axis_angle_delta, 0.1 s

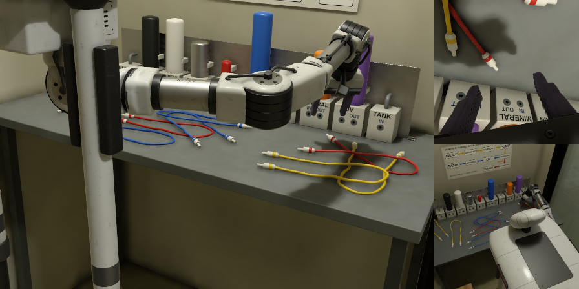R 782 -327 95, 33 26 -91, -60 80 1, 67. Base. Camera -470 -717 479, 81 46 -36, 51 -86 4

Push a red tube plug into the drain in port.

position: 0.9 -2.5 -3.0; rotation: 0.31 -0.48 0.82 7.9; gripper: 3.2
base: 0.0 0.0 0.0
